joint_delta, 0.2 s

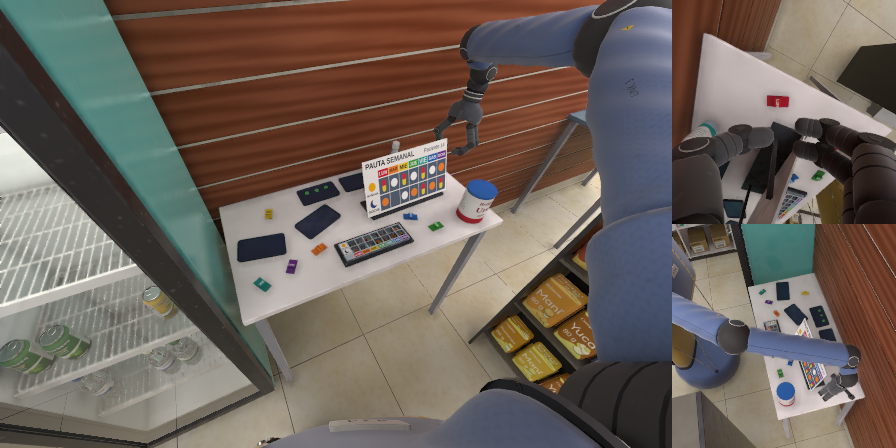R joints 106 38 -139 47 -74 45 -117, 907 -622 121, -11 16 -98, -83 -56 0, 23, tips 0 -24 158, 15 22 160, -15 22 160. Torso joints 644. Base. Camera 136 -24 685, 66 -14 -74, -21 -98 0

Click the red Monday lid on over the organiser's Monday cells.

R458485507485537490496501i500501500m500500500 B500500500
